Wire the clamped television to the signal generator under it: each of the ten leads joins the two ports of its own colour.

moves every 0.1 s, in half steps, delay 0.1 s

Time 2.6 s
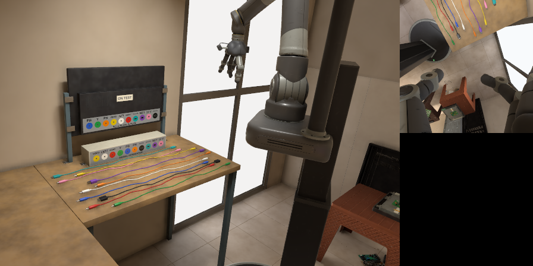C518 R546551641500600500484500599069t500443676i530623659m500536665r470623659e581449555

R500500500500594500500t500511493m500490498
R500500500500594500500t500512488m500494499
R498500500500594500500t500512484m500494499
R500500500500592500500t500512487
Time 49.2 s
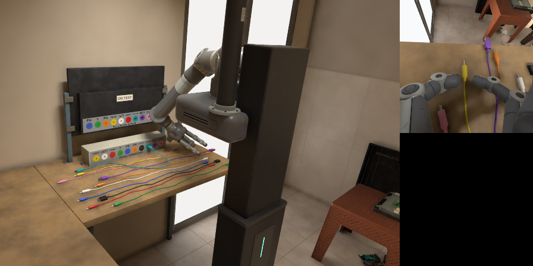C518 R501658657564570532556485419021t500477658i530624657m500521660r470625656e512535603

R510512507
R502504501
hold
hold
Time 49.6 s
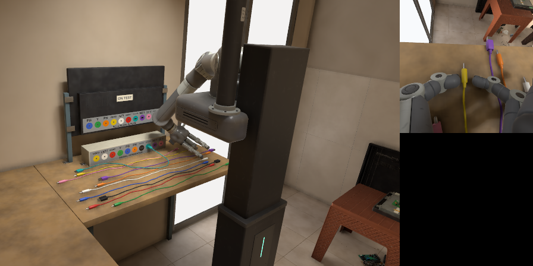C518 R503660658564570532557485419021t500477658i530624657m500521660r470625656e512536603

R501508498t500504500m500496500
R499514497502500501500m500495500
R499510497
Rt500503500m500495500
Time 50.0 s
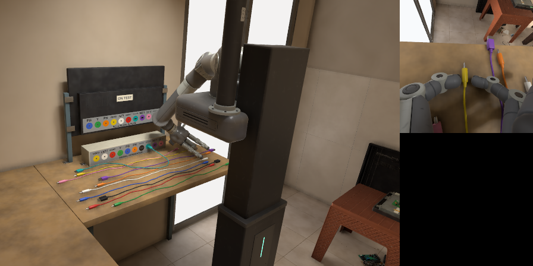C518 R502661658564570533557486419016t500479657i530624657m500518660r470625656e512537602

Rm500495500
Rt500503501m500495500
R502508494t500503501m500495500
Rt500503501m500495500
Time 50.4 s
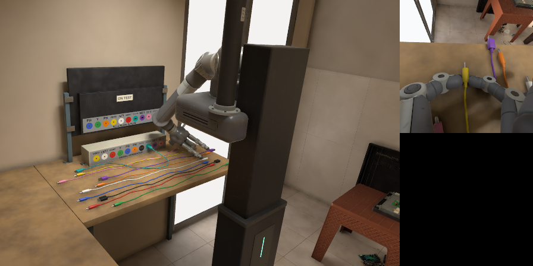C518 R502661658564570533557487419008t500481657i530624657m500513660r470625656e512537602

Rt500504501m500499500
Rt500503498i500499501m500494496r500498502
Rt500511493i500495505m500481487r500495505
Rt500518488i500493506m500470477r500493506
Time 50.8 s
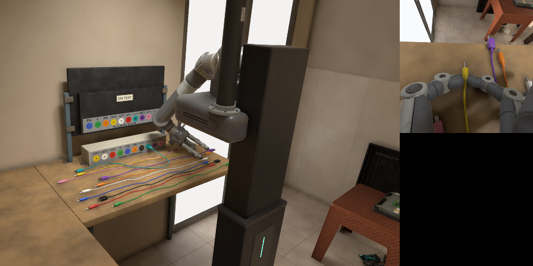C518 R502661658563570533557487419005t500483658i530624657m500511660r470625657e512536602

Rt500520487i500493506m500468474r500492507
Rt500521487i500492506m500467474r500492506
Rt500522486i500492506r500492506
Ri500508493r500505495
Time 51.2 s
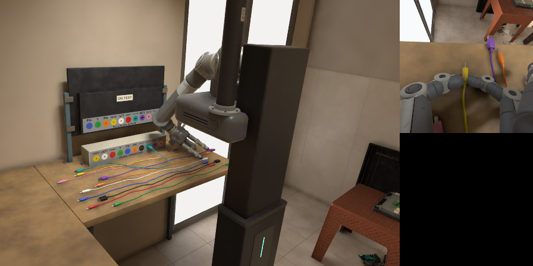C518 R502661658564570533557486419004t500483658i530617664m500511660r470620661e512537602

Ri500512490r500508493
Rm500467473r500507494
Rr500503498
hold
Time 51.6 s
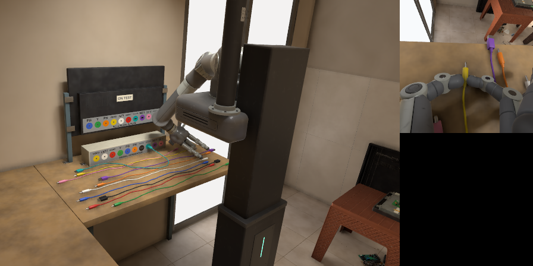C518 R502661658564570533557486419004t500483658i530624657m500511660r470626655e512536602

hold
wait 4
R495494490498498499500
R485478479498496499500
R472464470500482500500e504452505
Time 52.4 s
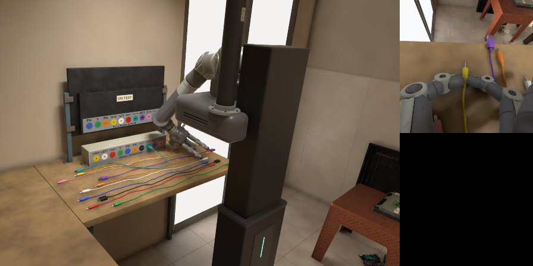C518 R502660657563570533557486419004t500483658i530626656m500511661r470626656e512535603

R460462459502470501500e504448505
R453466451503466502500
R445470445502464501500
R436472441502464501500e477458495
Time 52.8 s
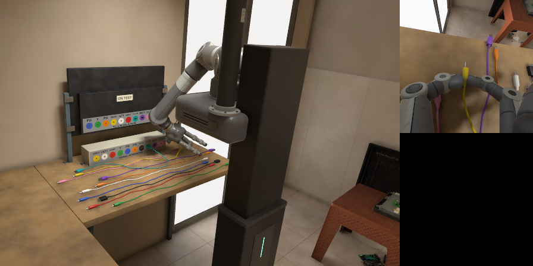C518 R492652647553570548575489434004t500484658i530626656m500511661r470626656e511521603

R432474436502466501500e476468494
R428476434502466501500e469476492
R426478435501466503500e462480489
R424482434501466503500e458482487
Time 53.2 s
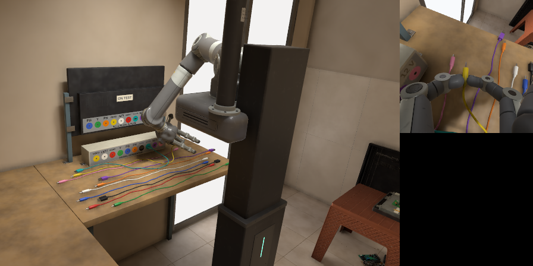C518 R478646635539570560588490454004t500484658i530626656m500511661r470626656e506516602

R423484435501466503500e463490488
R421488434501466503500e463496488
R423490435501466503500e459498485
R423494435501468503500e458504484
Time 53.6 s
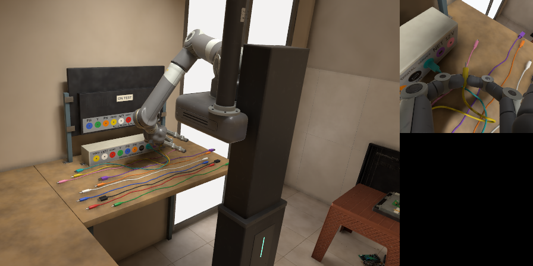C518 R460643620520570568598492479004t500484658i530626656m500511661r470626656e497514599

R422496437501468503500e456504483
R420498436501466503500e460510484
R423502435501466503500e463516483
R422506437499466504500e465512484
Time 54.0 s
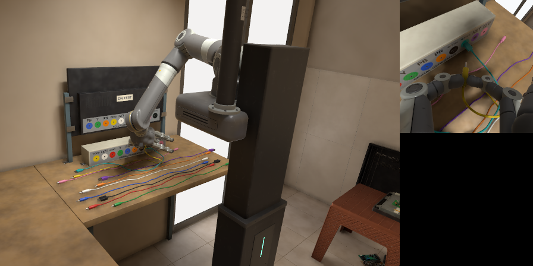C518 R442642606501570571600494505004t500484658i530626656m500511661r470626656e488515595

R421506439499466504500e463516480
R421512439498466503500e466520483
R422516440498464503500e469522482
R425516446498464503500e474520485
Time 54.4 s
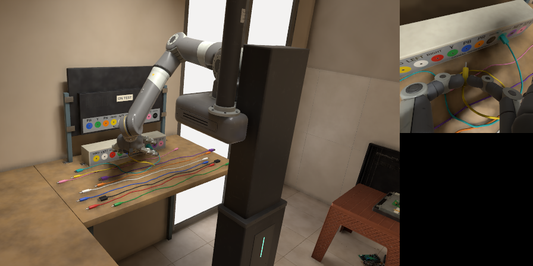C518 R424644592481570568595496531004t500484658i530626656m500511661r470626656e479519591

R431522448498464503500
R434522462498462503500
R441528469498464503500
R448526488498474503500
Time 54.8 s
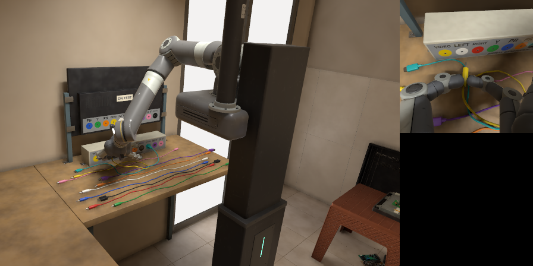C518 R407648580462570560583498556004t500484658i530626656m500511661r470626656e473523587

R461526501499482502500
R480516506
R495504504497498501500
hold
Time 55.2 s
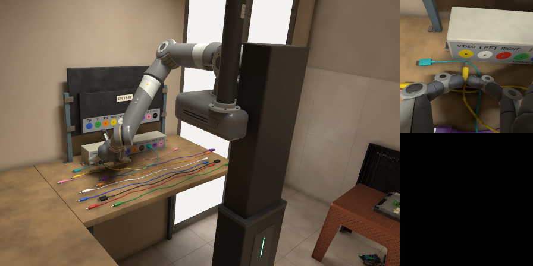C518 R398653579453570553574499567004t500484658i530626656m500511661r470626656e471526585

R502500501
hold
hold
hold
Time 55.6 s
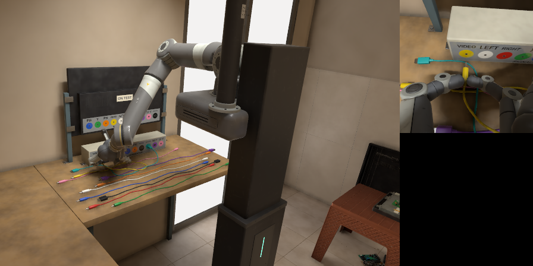C518 R398653579452571552574500567004t500484658i530626656m500511661r470626656e471525586

hold
hold
hold
hold
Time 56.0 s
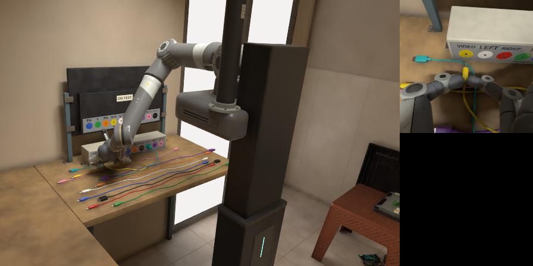C518 R398653579452571553574500567004t500484658i530626656m500511661r470626656e471525586

hold
hold
hold
hold
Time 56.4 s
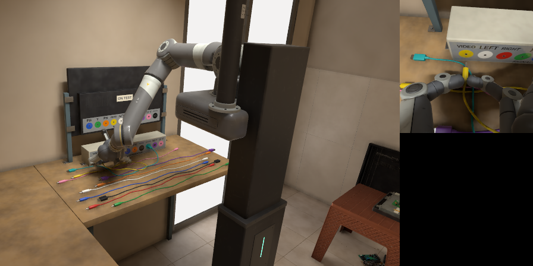C518 R398653579452571553574500567004t500484658i530626656m500511661r470626656e471525586

hold
hold
hold
hold
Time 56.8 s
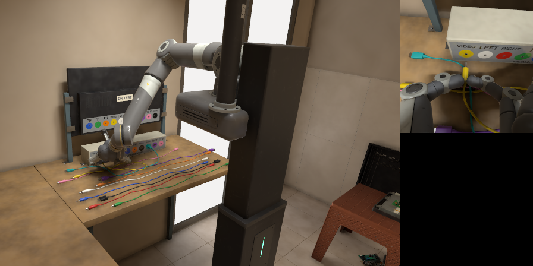C518 R398653579452571553574500567004t500484658i530626656m500511661r470626656e471525586

hold
hold
hold
hold
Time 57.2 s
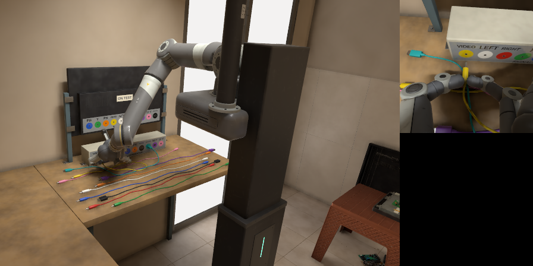C518 R398653579452571553574500567004t500484658i530626656m500511661r470626656e471525586

hold
hold
hold
hold
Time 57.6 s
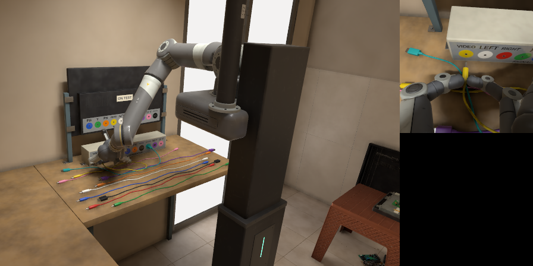C518 R398653579452571553574500567004t500484658i530626656m500511661r470626656e471525586

R499498502
R494498506
R488498511
R487498513
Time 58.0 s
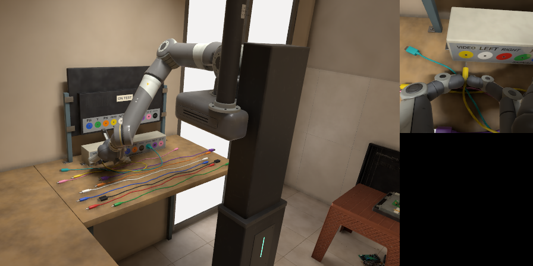C518 R397653579452570553574500567004t500484658i530626656m500511661r470626656e471525586

R488500511
R492500509
R495500508
R496498507
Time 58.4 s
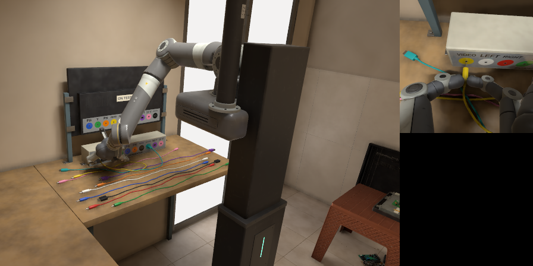C518 R395653582452571553574500567004t500484658i530626656m500511661r470626656e471525585

R497500505
hold
R499500502
hold
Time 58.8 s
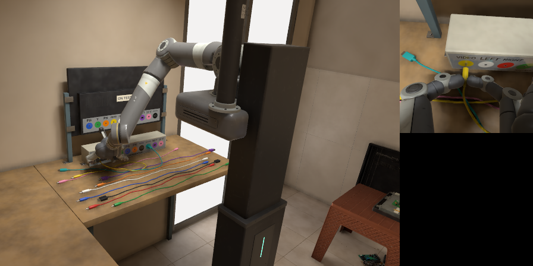C518 R394653583452571552574500567004t500484658i530626656m500511661r470626656e471525585

hold
R495500504
R493500507
R492500509
R492498509
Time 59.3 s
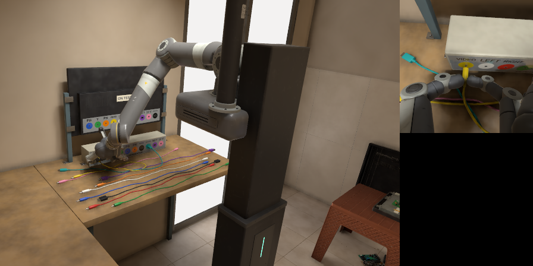C518 R393653583452571552574500567004t500484658i530626656m500511661r470626656e470524585

hold
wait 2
R497500505t500511493m500481488
R499500502t500501500m500499500
Rt500498500m500501500
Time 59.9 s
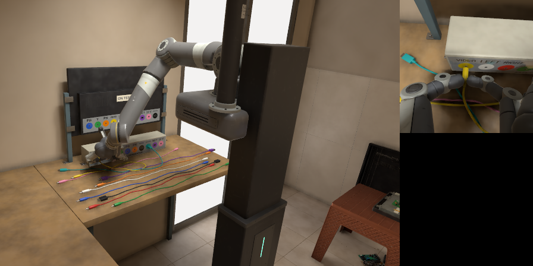C518 R393653584452571552574500567004t500483658i530626656m500511661r470626656e470524585

R500500500502500501500t500497500m500503500
R506502494507502504500t500495500m500505500
R512506486511504505500t500497500m500506500
R510510485514504507500t500499500i500499501r500499501
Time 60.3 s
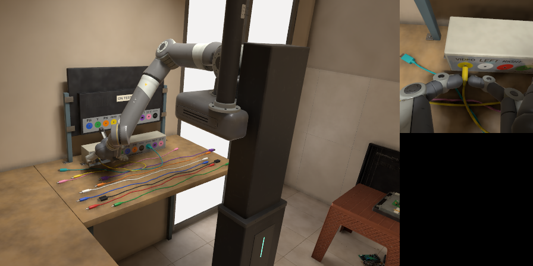C518 R394653583452568555575499566010t500480658i530626656m500514661r470626656e470526585

R508510488514504507500m500502499
R506506494509502504500t500501499
R503502499
Rt500501500
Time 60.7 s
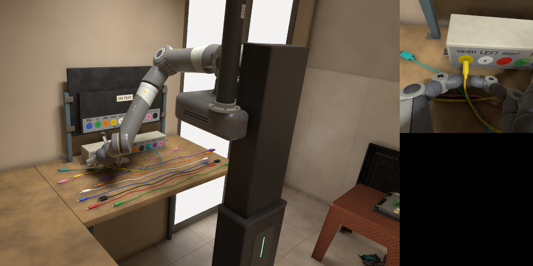C518 R395655581451561562576496565013t500480658i530625657m500517660r470625657e468532583

hold
hold
hold
hold
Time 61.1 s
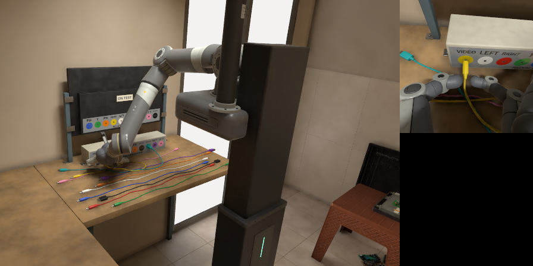C518 R395655581451561562576496565013t500481658i530625657m500517660r470625657e468533583

Rt500504500m500496500
Rt500505500m500495500
Rt500505500
Rt500504500m500495500
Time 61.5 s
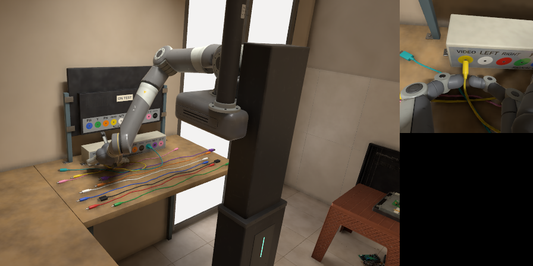C518 R395655581451561562576496565006t500484658i530625657m500513660r470625657e468533583

Rt500504500m500495500
Rt500504500m500495500
Rt500499500m500495500
Rt500499499m500494499
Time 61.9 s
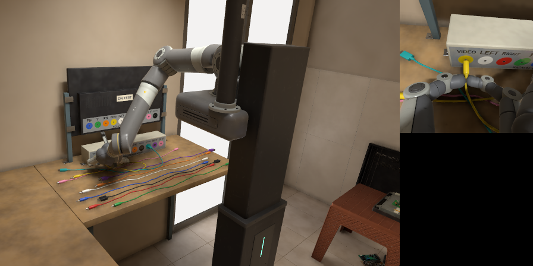C518 R395655581451561562576496565000t500487659i530625657m500510661r470625657e468533583

Rt500501499m500498499
Rt500509495i500497502m500489493r500497503
Rt500513493i500493506m500484489r500493506
Ri500493506m500484489r500493506
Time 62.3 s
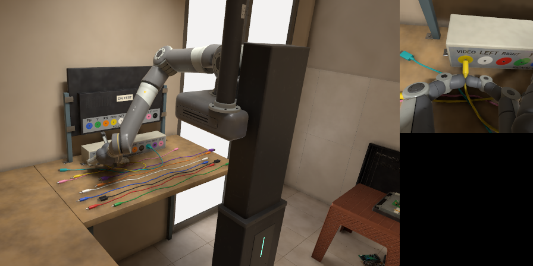C518 R395655581451561562576496565000t500487658i530623658m500508660r470624658e468533583

Ri500492506r500492506
R495500504i500492506r500492506
R491500511i500492506r500492506
R486498517t500512493i500492505m500482488r500492505
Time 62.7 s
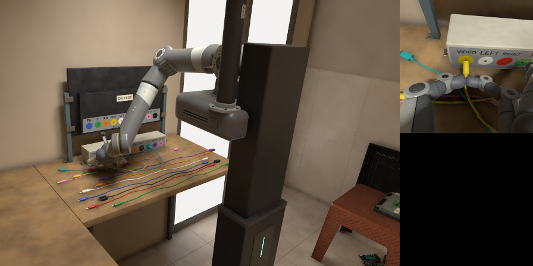C518 R395655581451562561576496565000t500488658i530614666m500508660r470614665e468532583

R484498521t500514492i500492505m500479486r500492505
R482500520t500516490i500492505m500476483r500492505
R479498525t500517489i500492505m500473481r500492505
Rt500519488i500492504m500471478
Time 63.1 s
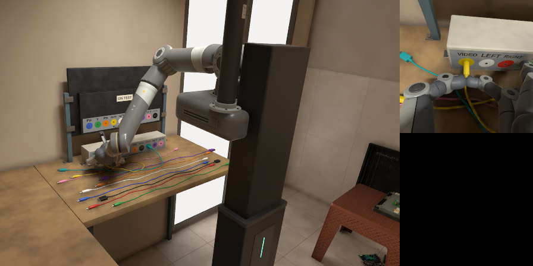C518 R394655582451562561576496565000t500489656i530605672m500507659r470610668e467532582

Rt500520487m500469476r500492505
Rr500492505
Ri500496501m500469477
Rr500492505
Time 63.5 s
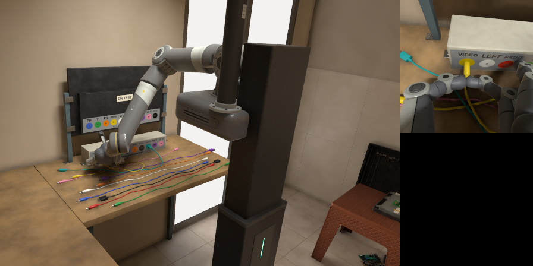C518 R394655582451562561576495565000t500489656i530598675m500507658r470609669e467532582

Rr500492505
Ri500499501
Rt500519488
R493498514t500512492i500504498m500479485r500498501
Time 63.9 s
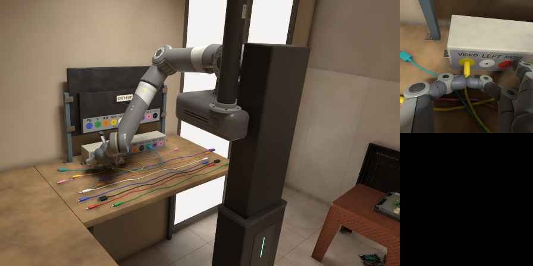C518 R394655582451562561576495565000t500489656i530595676m500507658r470609669e467532582

R501498506t500498499i500516491m500498497r500509494
R502498501t500488502i500523487m500513502r500516488
R502498501t500487502i500522486m500516502r500517487
R504490498t500487503i500516488m500516503r500507494
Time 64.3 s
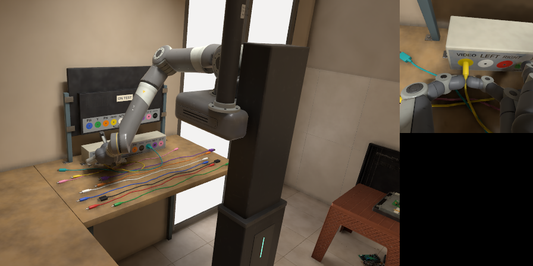C518 R394655583451561562576496565006t500484656i530613666m500512658r470619662e467532582

R508480491t500493501i500507494m500507501r500504496
R512468489t500498500m500501500
R515462491498502499500i500505496
R519464500493512496500t500501500r500504496e515470514
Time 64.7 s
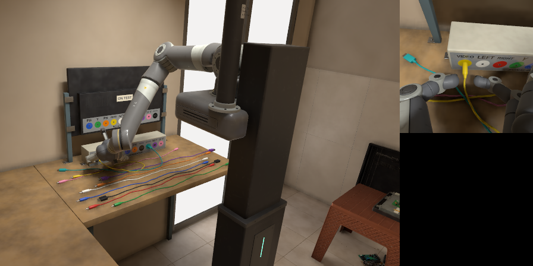C518 R396649581451562562576496565025t500475658i530623659m500523660r470621660e468529584

R524470511491524492500
R528474519491530492500
R531476525488532492500r500505496
R536480533488534492500
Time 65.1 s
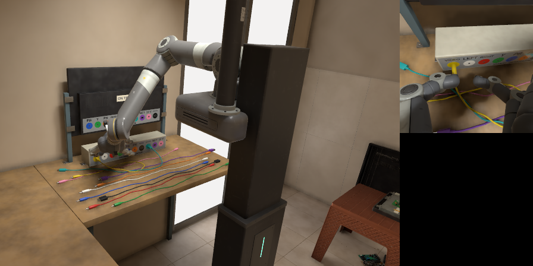C518 R402643583465568564586496550023t500476658i530625657m500522660r470621660e471522586

R540482541488534492500r500503497e522476514
R546484547488534492500e530478520
R552484556487532494500e540474523
R558484562486532496500e549472527
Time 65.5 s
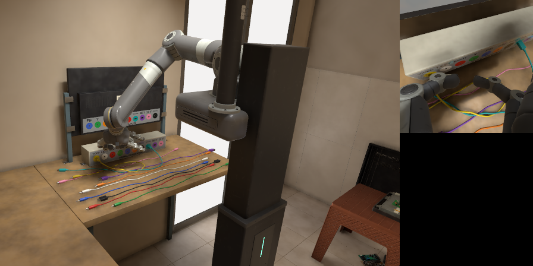C518 R413639593486575564596495527023t500476658i530625657m500522660r470625657e476516589

R563484565486532496500e552476527
R565484569486532496500e561472528
R568488571485532497500e568476528
R570488572486530500500e567482525
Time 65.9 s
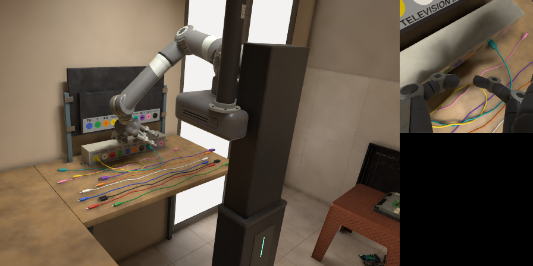C518 R427636607503582557600494503023t500476658i530625657m500522660r470625657e488510595

R569488574486528500500e571480523
R570490572486526500500e571486520
R571492570486526500500e570490517
R573492571484528502500e569494514
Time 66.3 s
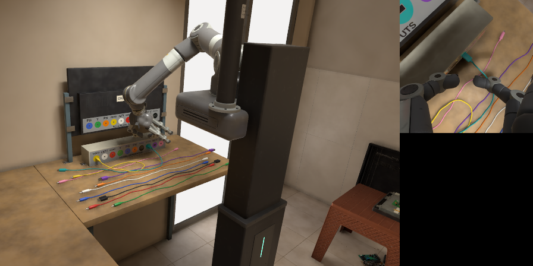C518 R443634623514588545598494482023t500476658i530625657m500522660r470625657e504506601

R573494571484526502500e573500512
R573498571483526503500e566506509
R571502570482528505500e567514508
R571506568482528505500e561520506
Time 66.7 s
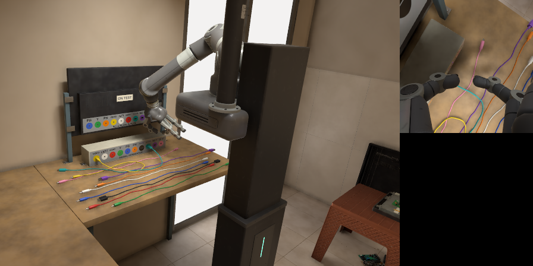C518 R460633639520593530592493463023t500476658i530625657m500522660r470625657e520506603

R568512564481526507500e557526504
R561518557482526510500e550538504
R552524548481526511500e541546503
R539534535480526513500e533552500
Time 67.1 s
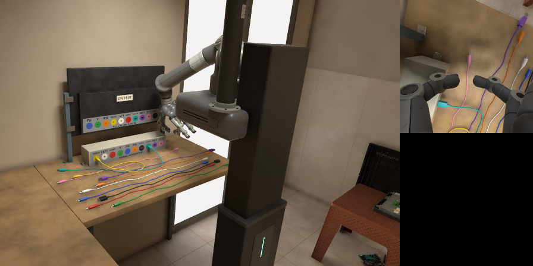C518 R474636652518598512583491445023t500476658i530625657m500522660r470625657e533512604

R527540525481524514500
R517546514483520511500
R507542504486514510500
R502526501
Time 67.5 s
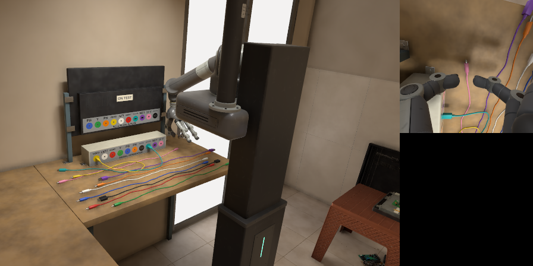C518 R479645656509599495574489433023t500476658i530625657m500522660r470625657e537525605

R502508501
hold
hold
R508490495506490494500
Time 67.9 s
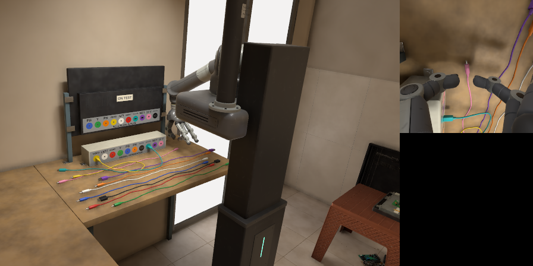C518 R479648656508599493573490432023t500476658i530625657m500522660r470625657e537528604

R515480491509480489500
R518476488513474487500
R517480489515472488500e516464498
R514486490515470488500
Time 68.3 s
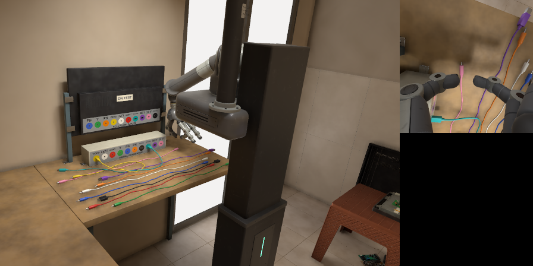C518 R483644655515599503582489444023t500476658i530625657m500522660r470625657e538522604

R509490487514468490500
R502496482514468490500
R499502483515468491500
R495508482514468493500
